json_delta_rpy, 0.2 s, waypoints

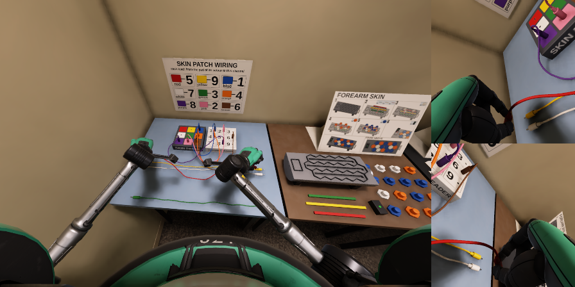R 399 -150 108, 2 -47 -88, 92 -34 20, 1, tips 14 35 124, 16 57 126, 6 44 65, -10 42 58, -22 41 52. L 443 302 110, 7 44 -90, -99 -11 -13, 1, tips 14 -35 124, 16 -57 126, 6 -45 65, -10 -42 58, -22 -41 52. Base. Head 0 49. Camera 89 0 618, 64 0 -77, 0 -100 0

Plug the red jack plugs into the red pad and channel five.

{"right": {"position": {"x": 37.9, "y": 17.3, "z": 25.2}, "rotation": {"roll": 12.8, "pitch": -7.4, "yaw": -7.8}, "grip": 0.00, "thumb": {"thumb_x": 1.2, "thumb_y": 6.8, "thumb_z": -2.0}, "index": {"index_x": 1.0, "index_y": -6.9, "index_z": -2.1}, "middle": {"middle_x": 0.0, "middle_y": 0.1, "middle_z": 0.6}, "ring": {"ring_x": 0.2, "ring_y": 0.3, "ring_z": 0.3}, "little": {"little_x": 0.3, "little_y": -0.1, "little_z": 0.3}}, "left": {"position": {"x": 42.6, "y": -19.0, "z": 26.9}, "rotation": {"roll": -15.2, "pitch": -3.1, "yaw": 4.2}, "grip": 0.00, "thumb": {"thumb_x": 1.0, "thumb_y": -6.8, "thumb_z": -1.7}, "index": {"index_x": 1.0, "index_y": 6.1, "index_z": -1.9}, "middle": {"middle_x": 0.0, "middle_y": -0.1, "middle_z": 0.9}, "ring": {"ring_x": 0.0, "ring_y": -0.2, "ring_z": 0.0}, "little": {"little_x": 0.2, "little_y": 0.1, "little_z": 0.5}}, "head": {"pan": 0.0, "tilt": -0.1}}
